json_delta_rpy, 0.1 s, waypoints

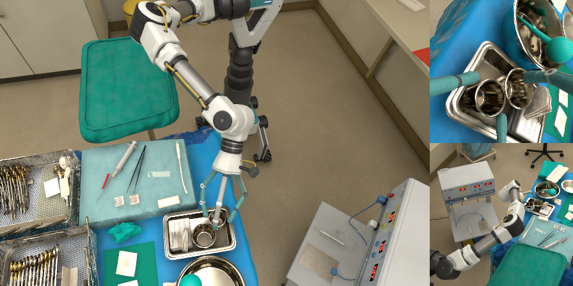R 814 -396 71, 62 -36 -69, -14 -92 36, 66, tips 0 -39 200, 34 20 200, -34 20 199. Camera 1046 -493 859, -51 18 -84, 30 95 2

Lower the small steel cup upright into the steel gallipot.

{"arm": {"position": {"x": -1.9, "y": 0.4, "z": -2.0}, "rotation": {"roll": 0.5, "pitch": 0.0, "yaw": 0.0}, "grip": 0.34, "thumb": {"thumb_x": 0.0, "thumb_y": 6.0, "thumb_z": 0.0}, "index": {"index_x": -4.5, "index_y": -3.0, "index_z": 0.0}, "middle": {"middle_x": 4.5, "middle_y": -2.5, "middle_z": 0.0}}}
